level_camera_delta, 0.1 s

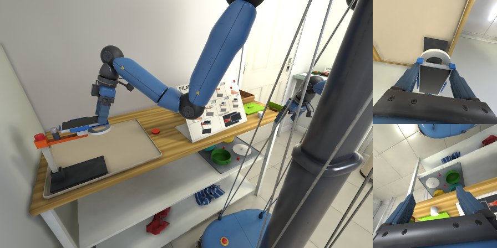R 512 437 798, -11 93 34, -96 0 -29, 94. L -331 300 593, -34 92 -19, 50 0 -87, 71. Base. Camera 538, -1 50 87, 100 1 0

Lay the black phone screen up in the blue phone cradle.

R500500500 L500500501500500500490 B500500500
